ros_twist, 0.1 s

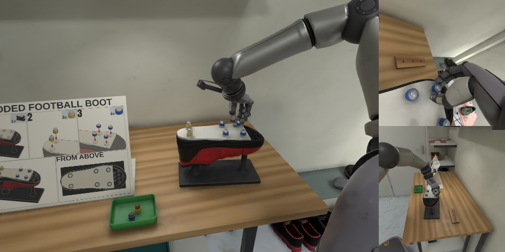R 465 -260 182, 0 0 -100, -2 -100 0, 20, tips 10 23 104, 20 54 105, 5 56 106, -9 36 47. Base. Camera 101 304 510, 64 -61 -47, -70 -72 0

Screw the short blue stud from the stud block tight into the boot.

twist: {linear: {x: -0.002, y: -0.004, z: 0.008}, angular: {x: -0.01, y: -0.01, z: 1.81}}
gripper: {position: 0.021}
thumb: {thumb_x: 0.019, thumb_y: -0.003, thumb_z: 0.000}
index: {index_x: -0.001, index_y: 0.010, index_z: 0.000}
middle: {middle_x: 0.000, middle_y: 0.001, middle_z: -0.010}
ring: {ring_x: 0.000, ring_y: -0.010, ring_z: 0.012}
cmd_vel: {linear: {x: 0.000, y: 0.000}, angular: {z: 0.00}}
